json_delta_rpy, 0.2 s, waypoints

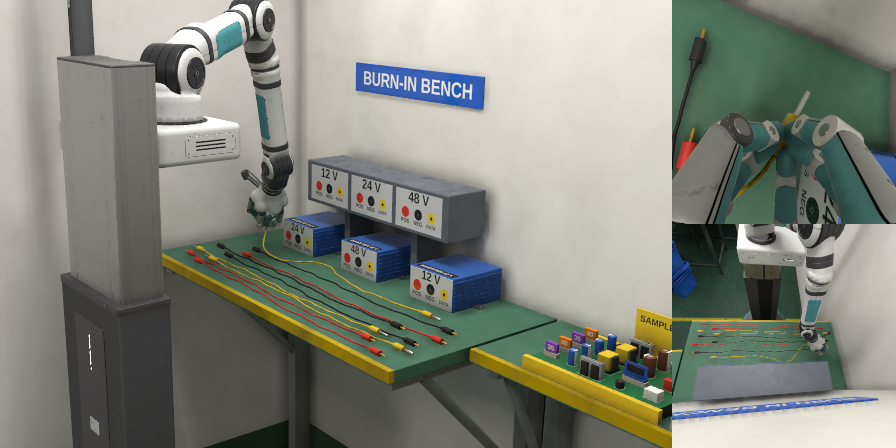R 542 367 92, 23 60 -77, 81 -56 -20, 8, tips 0 -11 145, 10 -3 145, 6 9 145, -6 12 146, -11 -6 146. Base. Camera -895 -1759 752, 60 76 -25, 78 -62 1

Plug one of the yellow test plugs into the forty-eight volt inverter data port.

{"arm": {"position": {"x": -15.2, "y": -96.9, "z": 11.0}, "rotation": {"roll": 0.0, "pitch": 0.1, "yaw": -16.9}, "grip": 0.00, "thumb": {"thumb_x": 0.0, "thumb_y": 1.9, "thumb_z": -1.1}, "index": {"index_x": -3.5, "index_y": 1.0, "index_z": -2.0}, "middle": {"middle_x": -2.4, "middle_y": -2.8, "middle_z": -1.8}, "ring": {"ring_x": 1.8, "ring_y": -5.8, "ring_z": -3.0}, "little": {"little_x": 5.0, "little_y": 4.3, "little_z": -2.8}}, "base": {"forward": -0.4, "left": -0.4, "turn_left": 0.0}}
